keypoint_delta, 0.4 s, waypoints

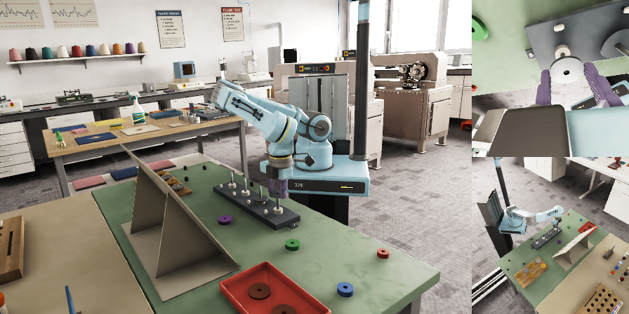R 104 391 883, 0 100 0, -52 0 85, 47. Base. Camera 481, -2 29 96, 100 8 0

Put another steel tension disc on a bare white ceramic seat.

R500539501495499506504499493 B500500500
